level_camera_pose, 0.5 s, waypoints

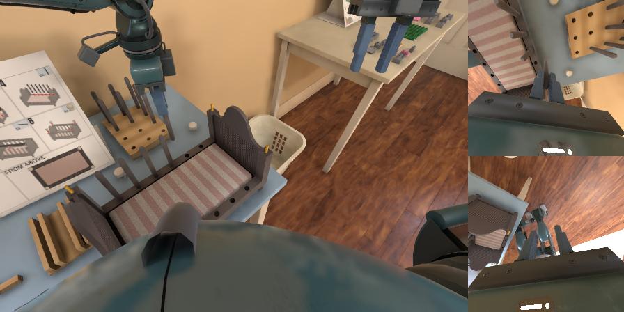R 240 203 365, -1 97 -25, 100 0 -4, 35. L -156 304 373, -1 100 1, -24 -1 97, 11. Base. Head -12 52. Camera 503, 0 79 61, 100 0 0
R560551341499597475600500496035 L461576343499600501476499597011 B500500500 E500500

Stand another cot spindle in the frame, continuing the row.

L469582337500600500475500597000
